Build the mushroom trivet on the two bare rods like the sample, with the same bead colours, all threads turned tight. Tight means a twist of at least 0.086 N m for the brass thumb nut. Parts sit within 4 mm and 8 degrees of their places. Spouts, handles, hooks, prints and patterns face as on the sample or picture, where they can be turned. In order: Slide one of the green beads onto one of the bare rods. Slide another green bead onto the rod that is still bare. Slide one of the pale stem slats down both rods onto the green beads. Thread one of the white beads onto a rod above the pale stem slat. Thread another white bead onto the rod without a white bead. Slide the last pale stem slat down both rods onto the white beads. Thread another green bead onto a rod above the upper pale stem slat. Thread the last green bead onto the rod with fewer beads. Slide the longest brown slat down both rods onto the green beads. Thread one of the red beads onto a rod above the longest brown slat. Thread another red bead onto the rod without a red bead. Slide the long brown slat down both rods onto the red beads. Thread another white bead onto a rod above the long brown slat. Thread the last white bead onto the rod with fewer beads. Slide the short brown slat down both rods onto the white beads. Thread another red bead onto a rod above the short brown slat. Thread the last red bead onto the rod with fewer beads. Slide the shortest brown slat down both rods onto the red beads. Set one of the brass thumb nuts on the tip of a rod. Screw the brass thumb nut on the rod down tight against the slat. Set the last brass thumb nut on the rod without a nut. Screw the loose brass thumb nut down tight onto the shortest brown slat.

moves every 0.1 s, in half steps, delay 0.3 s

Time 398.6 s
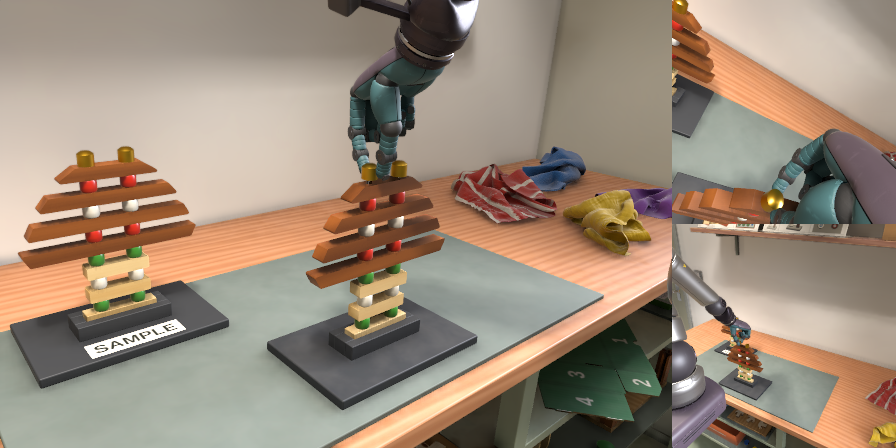C520 R514537402500600499459501591002t512535624i519560625m507545571r490541563l478541557e558419328

Rt501494500i499507500
Rt498496500i502505500
Rt491499500i507501500
Rt487504500i512496500
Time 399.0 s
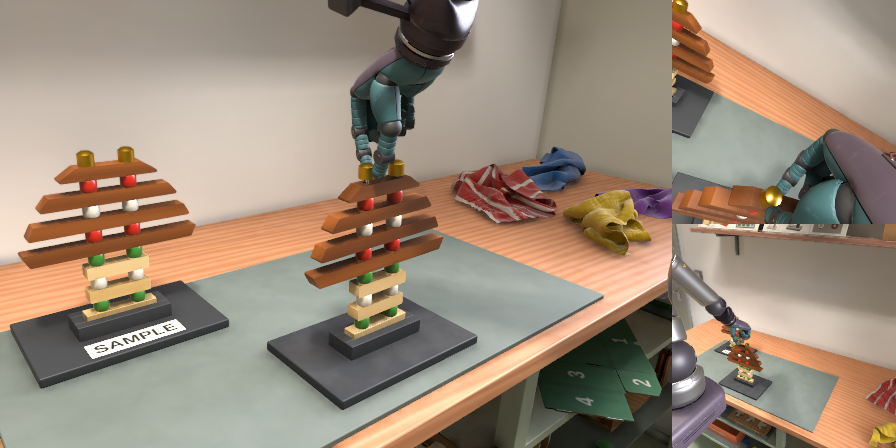C520 R514537402500600499459501591005t516533624i515562625m507545571r490541563l478541557e558419328

Rt487506500i512494500
Rt493507500i506493500
Rt501508499i500492499
Rt506510499i495491498
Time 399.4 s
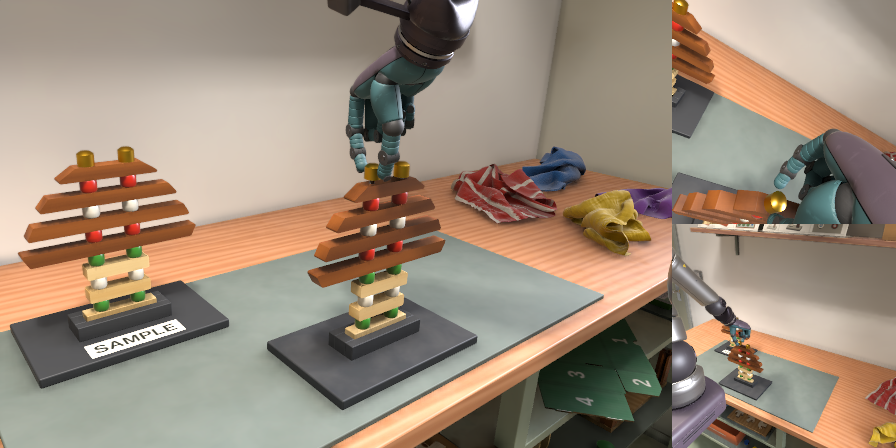C520 R514537402500600499459501591010t509530624i522566625m507545571r490541563l478541557e558419328

Rt507509499i495492498
Rt507505500i496495499
Rt508504499
Ri496495498
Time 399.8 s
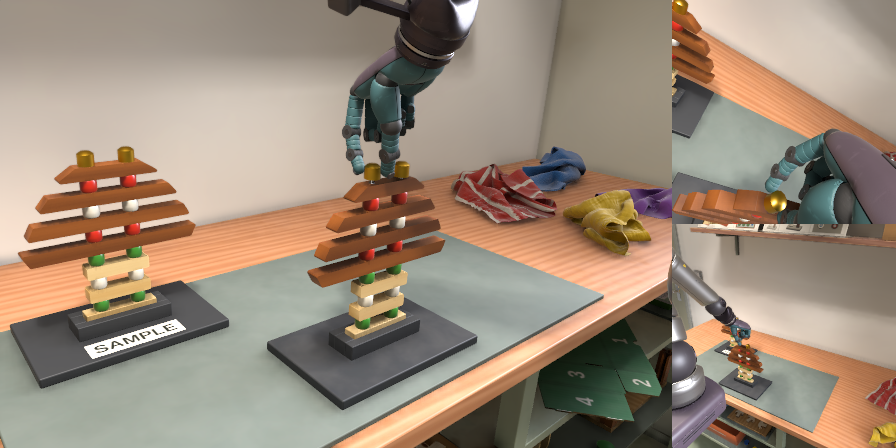C520 R514537402500600499459501591000t504538624i527557624m507545571r490541563l478541557e558419328

Rt509504498i496495497
Rt509505498i495495497
Rt509506498i495495498
Rt509507498i496494498
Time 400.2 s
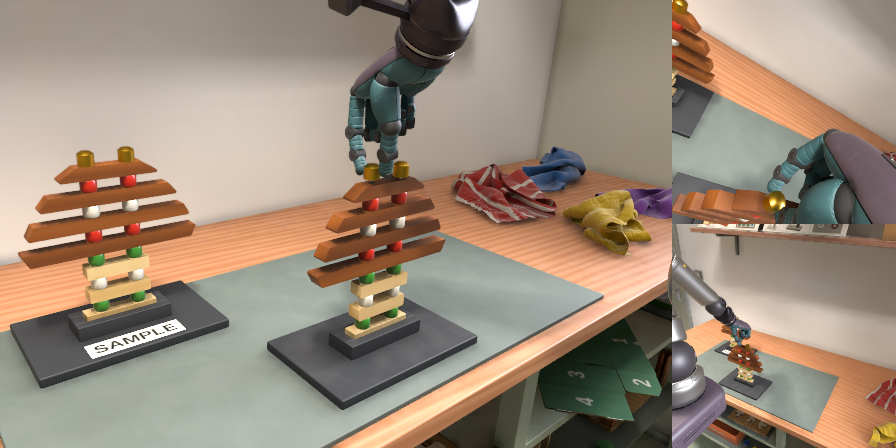C520 R514537402500600499459501591000t506537624i524558625m507545571r490541563l478541557e558419328

Ri497494498
Rt506507498
Rt502496500i498504500
Rt501493500i499506500
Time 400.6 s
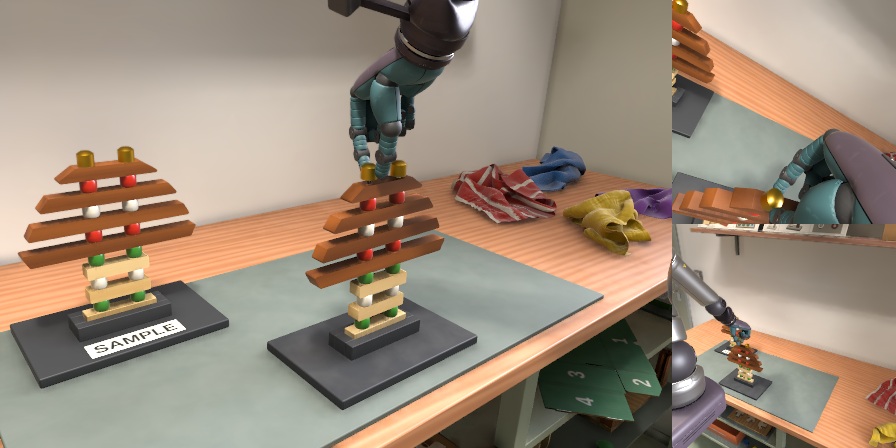C520 R514537402500600499459501591002t513535624i518561625m507545571r490541563l478541557e558419328

Rt499494500i500506500
Rt494497500i505503500
Rt489502500i511498500
Rt487506500i513495500
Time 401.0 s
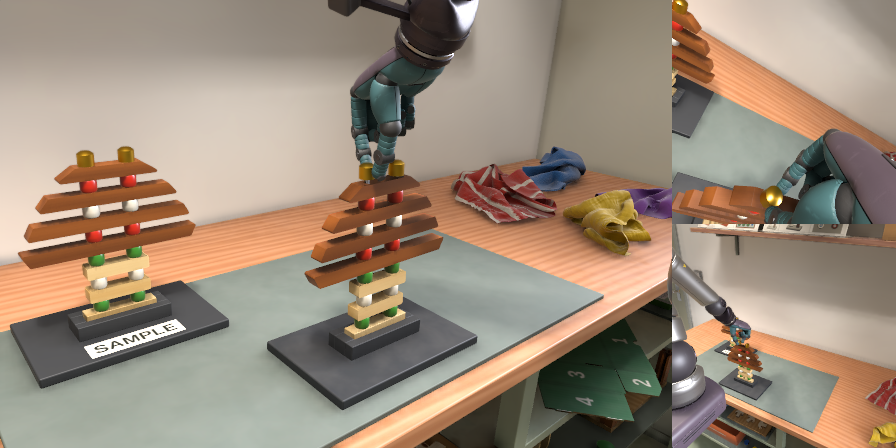C520 R514537402500600499459501591007t516532624i515564625m507545571r490541563l478541557e558419328

Rt491507500i509493500
Rt498508499i502493499
Rt504509499i496491498
Rt507509499i495491498
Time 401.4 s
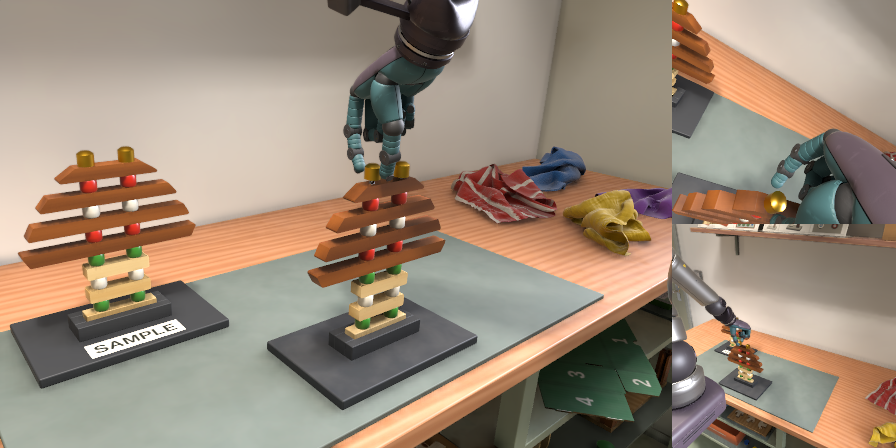C520 R514537402500600499459501591008t506531624i525564625m507545571r490541563l478541557e558419328

Rt507505500i496494499
Rt507505500
Rt508504499i496496498
Rt509504499i496496498
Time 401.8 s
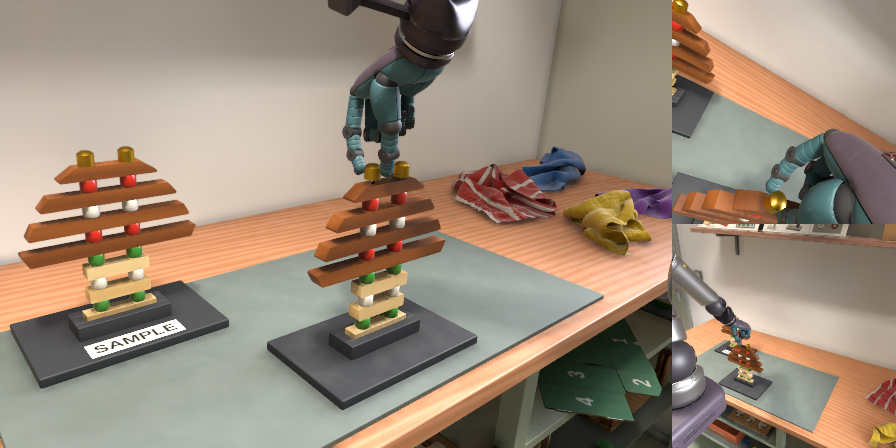C520 R514537402500600499459501591000t504538624i526557624m507545571r490541563l478541557e558419328

Rt510505498i495495498
Rt510506498i495495498
Rt509507497i495494497
Rt508507497
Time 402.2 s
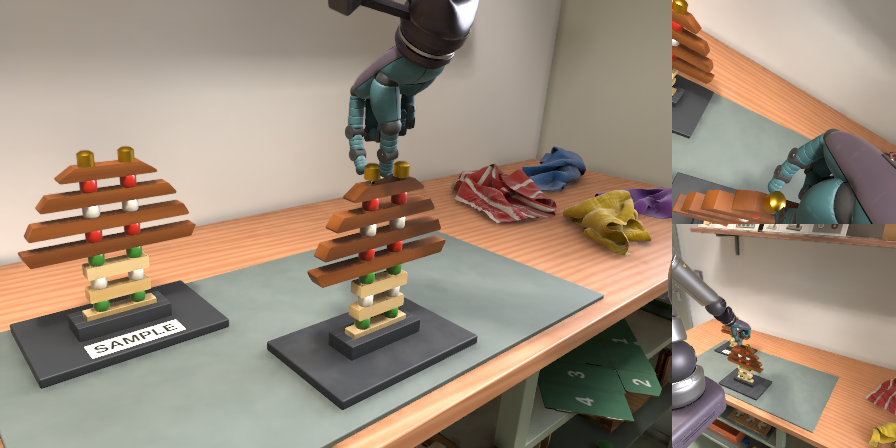C520 R514537402500600499459501591000t506536624i524559625m507545571r490541563l478541557e558419328

Ri498493498
Rt502498500i498503500
Rt501495500i498506500
Rt500494500i499506500
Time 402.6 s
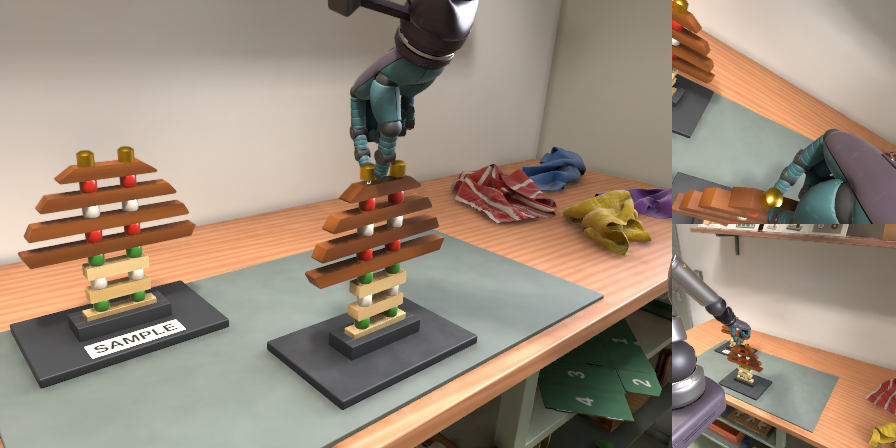C520 R514537402500600499459501591002t514535624i517560625m507545571r490541563l478541557e558419328

Rt497496500i503504500
Rt491500500i509500500
R504500501t487504500i513496500
Rt488506500i511494500
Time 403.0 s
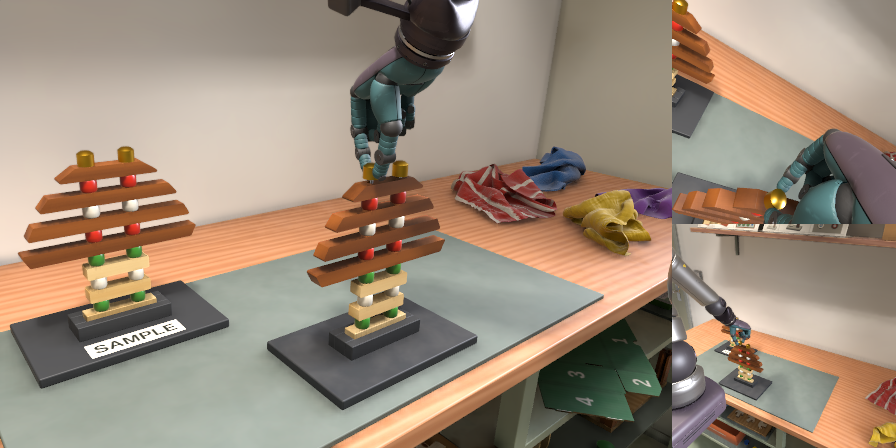C520 R514537402500600499459501591009t516531624i515565625m507545571r490541563l478541557e558419328

Rt495507500i505493500
Rt502509500i498492499
Rt507510499i495490498
Rt508506499i495493498
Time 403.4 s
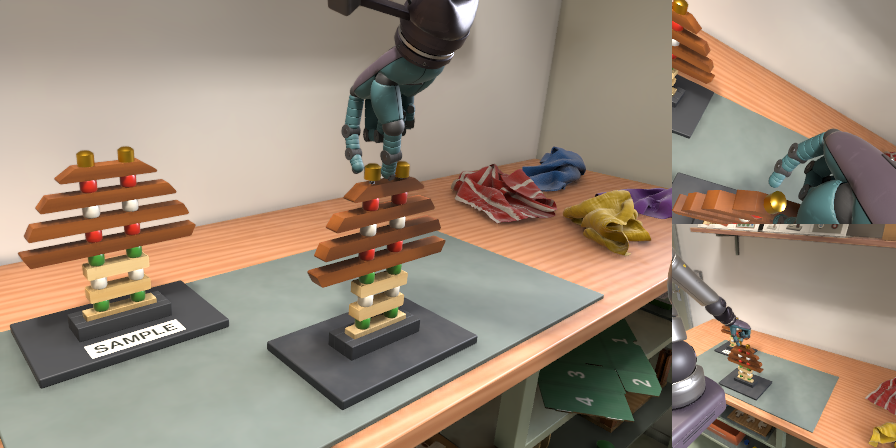C520 R514537402500600499459501591007t504532624i528563625m507545571r490541563l478541557e558419328

hold
Rt507504499i496495498
Rt508504499i496495498
Rt509505499i496496498
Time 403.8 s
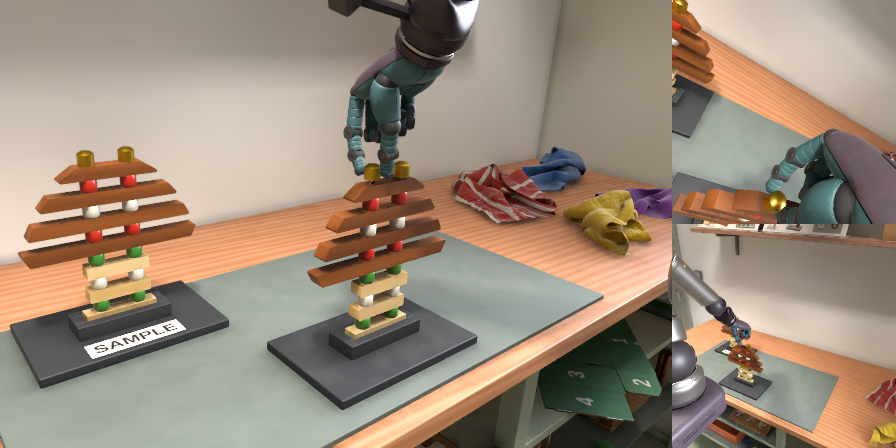C520 R514537402500600499459501591000t504539624i526557625m507545571r490541563l478541557e558419328

Rt509505498i495495497
Rt509506498i495495498
Rt509506498i496494498
Rt507507498i498494498
